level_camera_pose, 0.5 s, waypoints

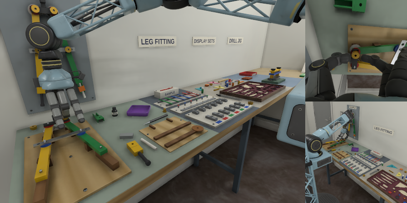R -346 233 550, 2 100 -3, 63 -3 -78, 26, tips 0 -26 158, 30 125 157, 0 24 160, -30 123 159. Camera 297, -1 33 95, 100 4 0
R414558388502600497563497422026t500500500i500500500m500500500r500500500

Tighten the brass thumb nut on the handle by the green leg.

R414560388502600499594497466026t500500499i500499500r500503497
